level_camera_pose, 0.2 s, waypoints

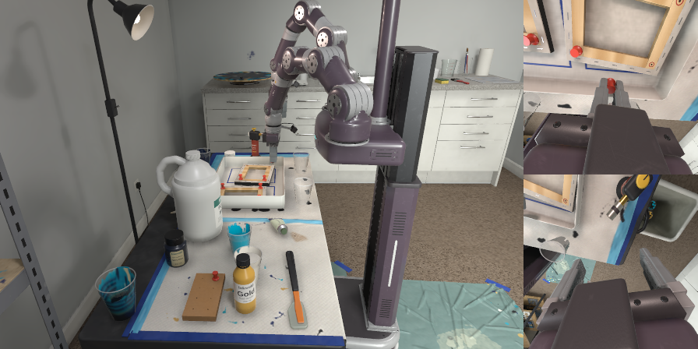R 71 407 1652, -1 100 1, -40 -1 92, 94. L 39 553 1417, -1 100 1, 15 -1 99, 13. Base. Camera 648, -1 41 91, 100 2 0
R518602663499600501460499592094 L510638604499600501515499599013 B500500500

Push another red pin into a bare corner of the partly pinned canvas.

R518602664499600501460499592094 L510639605499600501515499599000 B507458520
